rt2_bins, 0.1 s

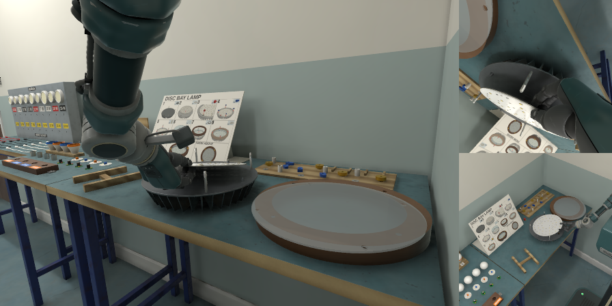R 496 -191 123, 96 28 7, 7 3 -100, 0, tips 17 61 120, 23 73 125, 6 73 124, -10 43 56, -22 42 51. Base. Camera 76 -585 249, 81 55 -21, 55 -83 -5

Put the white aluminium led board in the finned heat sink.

0 129 128 126 125 137 128 255 128 128 128 128 128 128 128 128 128 128 128 128 128 128 128 128 128 128
